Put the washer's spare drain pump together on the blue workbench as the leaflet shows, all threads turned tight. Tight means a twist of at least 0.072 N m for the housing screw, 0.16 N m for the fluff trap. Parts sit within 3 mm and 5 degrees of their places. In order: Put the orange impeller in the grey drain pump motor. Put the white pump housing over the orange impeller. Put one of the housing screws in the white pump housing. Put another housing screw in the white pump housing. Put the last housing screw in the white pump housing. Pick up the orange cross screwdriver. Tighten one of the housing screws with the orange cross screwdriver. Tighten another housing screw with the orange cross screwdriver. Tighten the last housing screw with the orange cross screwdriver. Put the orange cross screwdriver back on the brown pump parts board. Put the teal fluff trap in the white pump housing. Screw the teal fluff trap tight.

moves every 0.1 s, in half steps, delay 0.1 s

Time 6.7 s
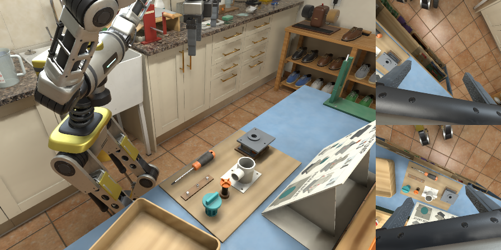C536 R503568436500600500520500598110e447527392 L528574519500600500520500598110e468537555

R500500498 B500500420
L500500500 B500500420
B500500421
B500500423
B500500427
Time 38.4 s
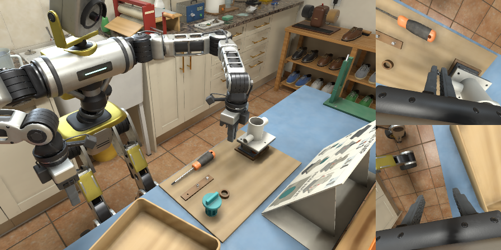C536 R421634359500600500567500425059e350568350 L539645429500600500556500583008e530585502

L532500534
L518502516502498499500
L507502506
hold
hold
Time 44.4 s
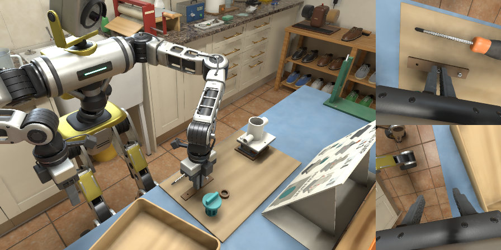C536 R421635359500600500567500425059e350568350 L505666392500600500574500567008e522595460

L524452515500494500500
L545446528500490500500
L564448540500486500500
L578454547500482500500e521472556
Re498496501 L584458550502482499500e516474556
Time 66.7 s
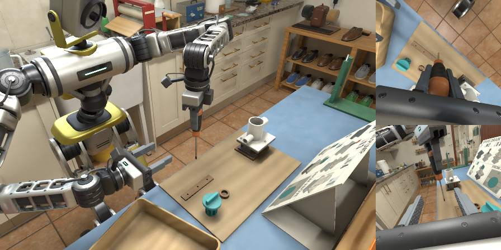C536 R479625388574506567567500426065e366624353 L506618411500600500530500595029e527569480

L584486572502440499500
L584486572502442499500
L584486570502442499500
L584486570502440499500
L586486571502440499500
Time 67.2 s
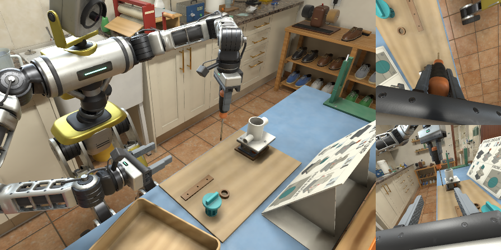C536 R479625388574506567567500426065e366624353 L529614430499600500475499597029e528571501

L586486571499440498500e491502548
L588488564499440498500
L587488553502442499500
L581494539502450499500
L567498523502460499500
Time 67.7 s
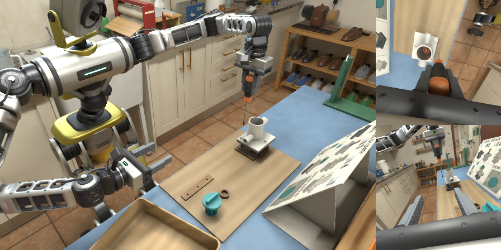C536 R479625388574506567567500426065e366624353 L555610449499600500424499565029e526573512

L543502509501474497500
L524504500499486498500
L510504498
hold
hold
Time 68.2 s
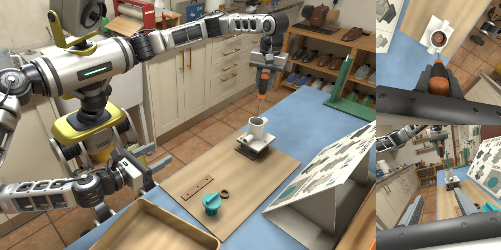C536 R479625388574506567567500426065e366624353 L563611451499600500413499550029e527573510

hold
L500504500
L500508500
L500516500
L500522500
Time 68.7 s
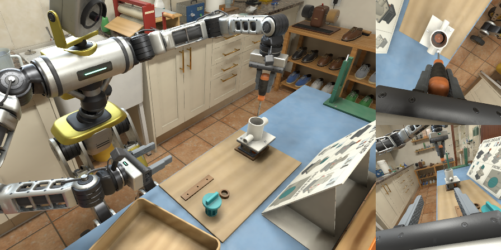C536 R479625388574506567567500426065e366624353 L563613451499600500414499551029e527574510

L500526500
L500524500
L500516500
L498510501500508500500
L500508500500548500500
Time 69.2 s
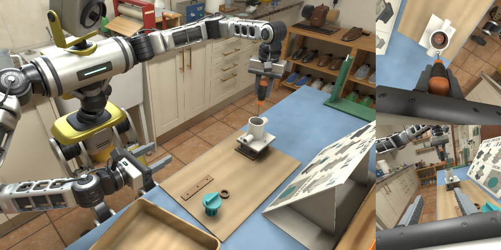C536 R479624388574506567567499426065e366624353 L563617451500600500414500551029e527575511

L500510500501590502500e501498497
L500510500501612502500e500498500
L500510500501616502500e500502500
L501510502501616502500e500504500
L501508502501616502500e500502500
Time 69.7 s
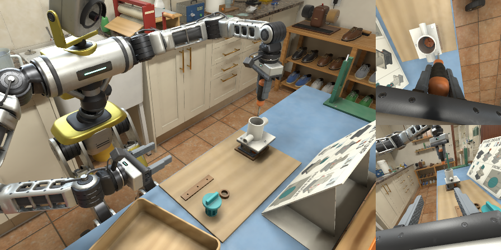C536 R479625388574506567567500426065e366624353 L563617450500600500493500600029e527575511

L501508502501616502500
L501508502501618502500
L501508502500618500500
L500508500500616500500
L502508499500616500500e500500500
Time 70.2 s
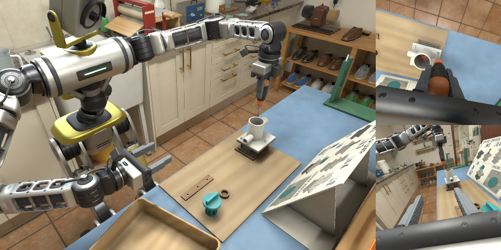C536 R479625388574506567567499426065e366624353 L563617451500600500579500562029e527576511

L502508499500616500500e500498500
L502508499500616500500e499500503
L500508500500616500500
L500508500500618500500
L500508500500618500500
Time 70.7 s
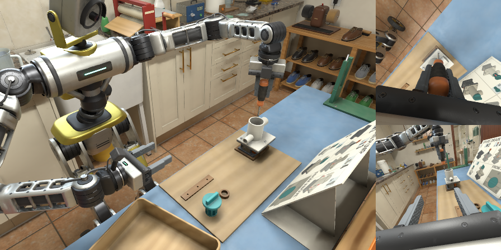C536 R479625388574506567567499426065e366624353 L563617451500600500587500451029e527577511

L502508499500616500500
L503508501500616500500e498500505
L503508501498616501500e498498505
L502508499500616500500e498500505
L502508499500616500500
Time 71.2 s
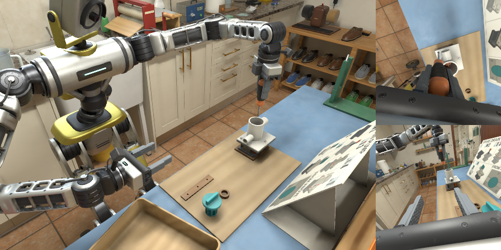C536 R479625388574506567567500426065e366624353 L563617451500600500510500401029e527577511

L500508500500610500500
L500508500498570501500
hold
hold
hold
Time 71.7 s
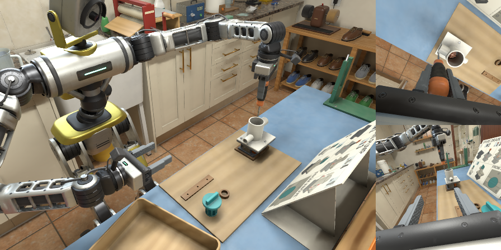C536 R479625388574506567567499426065e366624353 L563617451501600500450500413029e527578512

hold
L502498499
L502492499500494500500
L499490498500454500500
L499492498500410500500
L500498500500390500500e498494501
L500500500500386500500
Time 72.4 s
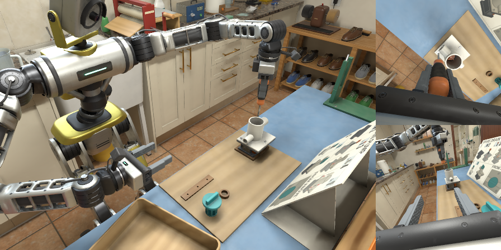C536 R479625388574506567567500426065e366624353 L563616451500600500492500400029e527577511

L499500498500384500500
L500500500500384500500
L500500500500386500500e501494497
L500498500500386500500
L500498500500384500500
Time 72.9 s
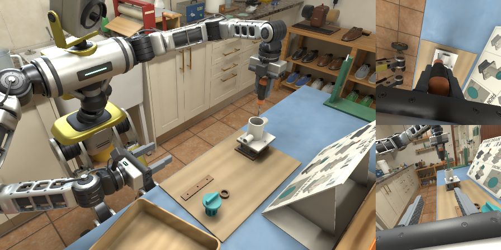C536 R479625388574506567567500426065e366624353 L563616451500600500577500436029e527577511

L500500500500384500500
L501500502500384500500e498494501
L500500500500384500500
L500500500500386500500
L500500500500386500500
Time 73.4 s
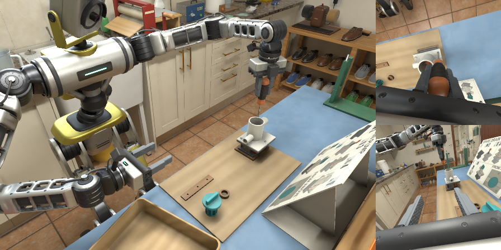C536 R479625388574506567567500426065e366624353 L563616450500600500588500547029e527576511

L500500500500384500500e497494503
L500500500500384500500
L500498500498384501500
L500500500500384500500
L500500500500386500500e500496500
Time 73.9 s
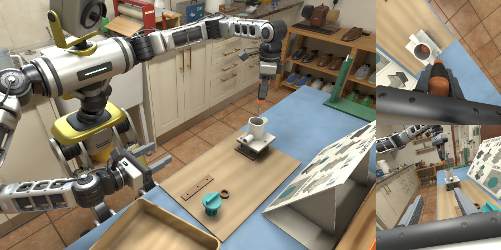C536 R479625388574506567567500426065e366624353 L563616450500600500512500599029e527575511

L500500500500386500500
L498498501500384500500
L499502503500392500500
L500508500500432500500e499500503
L500514500500482500500e499498503
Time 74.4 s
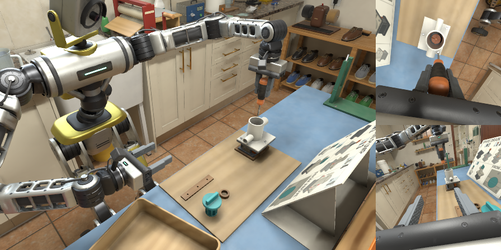C536 R479625388574506567567500426065e366624353 L563617451500600500416500555029e527575511

L500510500500544500500e500498500
L500506500500592500500
L500506500500612500500
L500506500500616500500
L502506499501618502500
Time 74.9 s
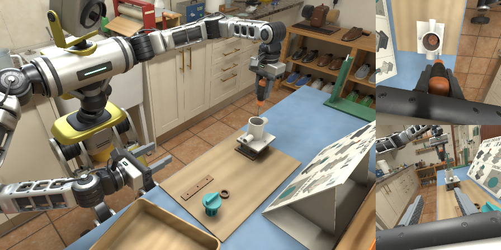C536 R479625388574506567567500426065e366624353 L563617451500600500462500593029e527576512

L502506499501618502500e499496498
L500506500500618500500
L500506500500618500500
L500506500500616500500
L500506500500616500500
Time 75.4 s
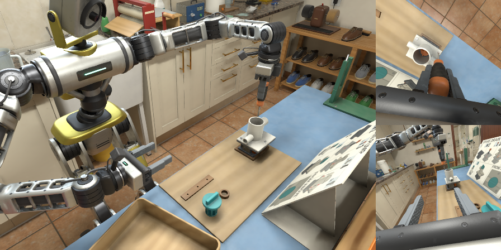C536 R479625388574506567567500426065e366624353 L563617450500600500563500577029e527576511

L500506500500618500500e499498503
L502506499501618502500
L502506499501618502500
L500506500500618500500
L501506502498618501500
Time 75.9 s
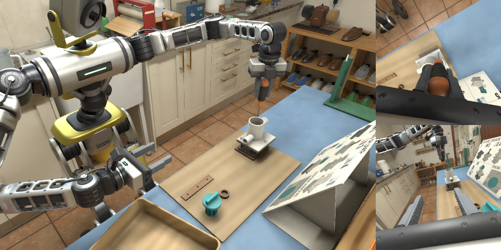C536 R479625388574506567567499426065e366624353 L563618450500600501600500492029e527576511

L501506502498618501500e501502502
L500506500500616500500
L500506500500616500500
L502506499500618500500
L502506499500618500500e499500503
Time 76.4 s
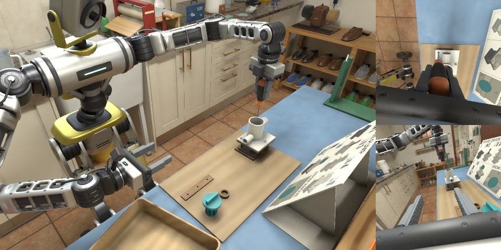C536 R479625388574506567567500426065e366624353 L563618451501600500541500409029e527577511

L500506500500618500500
L500506500500610500500
L502506499499570503500
hold
L500506500500506500500
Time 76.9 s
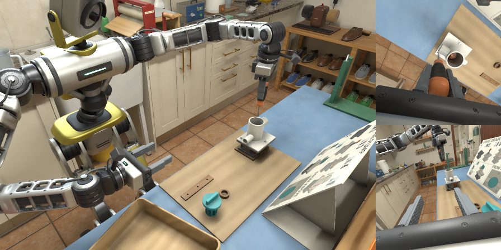C536 R479625388574506567567500426065e366624353 L563618451500600500451500413029e527578511

hold
hold
L500498500
L500490500500494500500
L500490500500454500500
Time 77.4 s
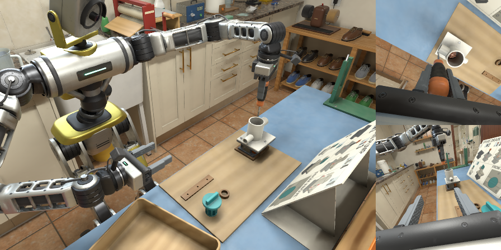C536 R479625388574506567567500426065e366624353 L563617451501600500450500413029e527578511

L500494500500410500500e499492498
L502500499500388500500
L500500500500386500500
L500500500500386500500e498494501
L500498500500384500500
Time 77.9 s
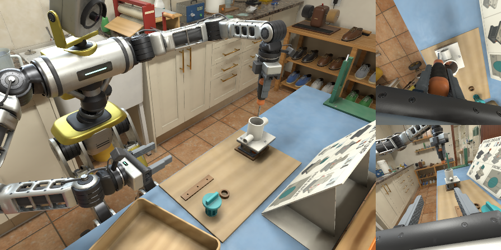C536 R479625388574506567567500426065e366624353 L563616451500600500523500403029e527577511

L499498498500384500500
L500500500500386500500
L500500500500386500500
L500500500500384500500e497494503
L500500500500384500500
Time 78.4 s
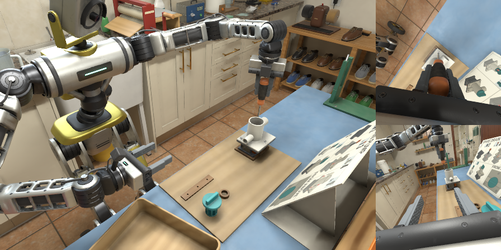C536 R479625388574506567567500426065e366624353 L563616450500600500596500473029e527577511

L500498500500384500500
L500500500500384500500
L500500500500384500500e500498500
L500500500500386500500
L500498500500386500500
